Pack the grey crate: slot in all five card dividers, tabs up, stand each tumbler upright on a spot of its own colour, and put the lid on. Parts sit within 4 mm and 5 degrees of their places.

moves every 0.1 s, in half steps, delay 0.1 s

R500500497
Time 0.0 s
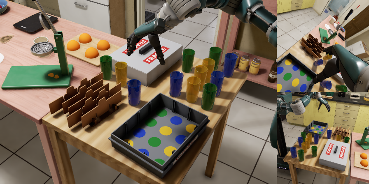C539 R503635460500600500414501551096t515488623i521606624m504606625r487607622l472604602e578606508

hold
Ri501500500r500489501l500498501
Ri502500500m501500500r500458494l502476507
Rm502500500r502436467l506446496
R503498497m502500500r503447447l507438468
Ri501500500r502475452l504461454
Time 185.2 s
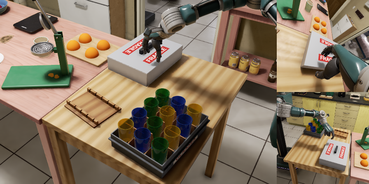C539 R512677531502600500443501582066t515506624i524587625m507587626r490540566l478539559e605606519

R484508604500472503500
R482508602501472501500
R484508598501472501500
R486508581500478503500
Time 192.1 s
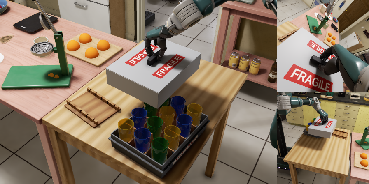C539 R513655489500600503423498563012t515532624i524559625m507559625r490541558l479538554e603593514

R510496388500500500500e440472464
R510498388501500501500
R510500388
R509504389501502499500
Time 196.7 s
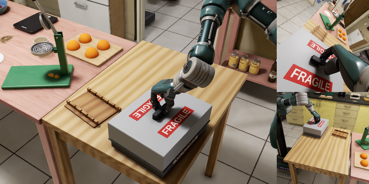C539 R516678444500600501425499566012t515532624i524559625m507559625r490541558l479538554e567594494

R503502497
hold
Rt502516495i498492497m499493497
Rt500505499i499497499m500498499
R500500497t500499500i500501500m500501500
Rt500499500i500501500m500501500
Rt500498500i500502500m500502500
Rt500498500i500502500m500502500
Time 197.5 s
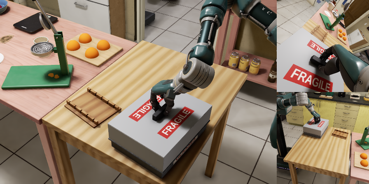C539 R516678444500600501425499566016t514529624i524560625m507561625r490541558l479538554e567595494

Rt500495500i500507500m500506500r500500501l500500501
Rt501490500i500512500m500511500r500499504l500500503
R501496499t501489500i500513500m500513500
R501476499r500498503
R501454499i500505500r500500502l500500502
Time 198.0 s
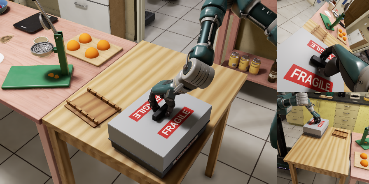C539 R516678444500600501425499566036t515521624i524571625m507571625r490540561l479538556e567595494

R501430496t500499500r500500502e525456499
R501418496r500500502
R500420497r500500502l500501501
R501436499r500500502
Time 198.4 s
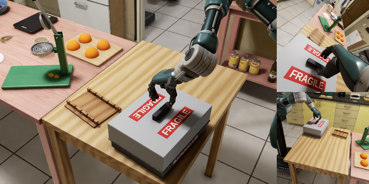C539 R517665444500600501425499566044t515517624i524576625m507576625r490539563l479538558e572587495

R500462497l500501501
Rr500501501
Rr500501501
hold
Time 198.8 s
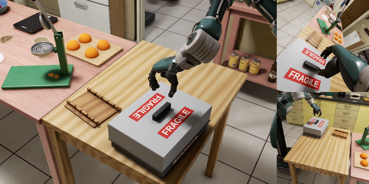C539 R517656444500600501425499566044t515517624i524576625m507576625r490540565l478539559e575583495

hold
hold
hold
hold
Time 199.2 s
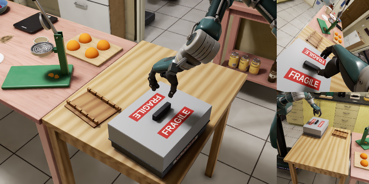C539 R517657444500600501425499566044t515517624i524576625m507576625r490540566l478539559e575583495

hold
hold
hold
hold
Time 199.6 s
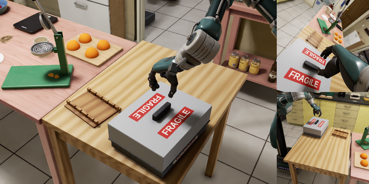C539 R517657444500600501425499566044t515517624i524576625m507576625r490540566l478539559e575583495

done
